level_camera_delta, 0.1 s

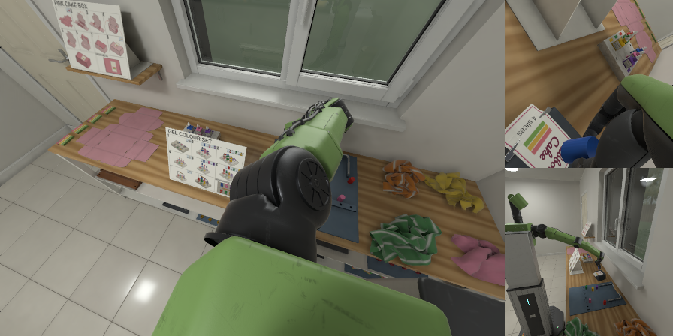R 203 661 640, 9 95 29, -100 7 6, 11, tips 15 28 124, 16 64 125, 7 45 63, -10 43 56. Base. Head -72 56. Camera 1585, 0 83 56, 100 0 0

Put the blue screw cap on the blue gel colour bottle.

R498500500500500500489t501512497i502489497m500500500r500500500 B518500500
